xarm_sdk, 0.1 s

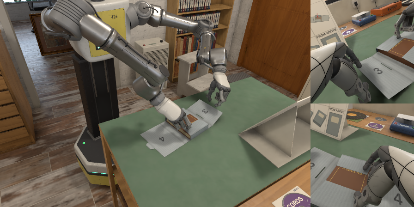R 664 23 36, -2 47 -88, 100 1 -2, 39, tips 13 13 128, 16 88 129, 7 47 80, -11 43 71. L 661 231 43, 1 -34 -94, -93 34 -14, 25, tips 15 -22 122, 17 -80 124, 7 -47 80, -11 -43 71. Base. Camera 1126 -502 630, -63 52 -58, 63 78 2
right.set_servo_cartesian([664.3, 23.0, 36.4, -178.8, -27.9, 90.0])
right.set_gripper_position(319)
right.move_thumb(12.9, 12.5, 127.7)
right.move_index(15.9, 88.3, 129.0)
right.move_middle(6.8, 47.1, 80.2)
right.move_ring(-10.8, 43.0, 71.2)
left.set_servo_cartesian([661.2, 231.2, 43.2, -171.7, -18.3, -113.0])
left.set_gripper_position(206)
left.move_thumb(15.1, -22.3, 121.8)
left.move_index(16.8, -80.3, 123.8)
left.move_middle(6.7, -47.0, 79.8)
left.move_ring(-10.7, -43.4, 71.5)
base.move(0.0, 0.0, 0.0)

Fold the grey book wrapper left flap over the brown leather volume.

right.set_servo_cartesian([663.9, 23.7, 33.7, -179.0, -27.9, 90.0])
right.set_gripper_position(312)
right.move_thumb(12.9, 13.5, 127.7)
right.move_index(15.7, 88.3, 129.1)
right.move_middle(7.1, 47.0, 80.4)
right.move_ring(-10.9, 43.0, 71.3)
left.set_servo_cartesian([661.0, 237.2, 28.6, -173.3, -24.7, -106.4])
left.set_gripper_position(209)
left.move_thumb(15.5, -21.9, 121.8)
left.move_index(16.3, -80.2, 123.2)
left.move_middle(6.7, -47.1, 79.9)
left.move_ring(-10.7, -43.4, 72.1)
base.move(0.1, 0.0, 0.0)
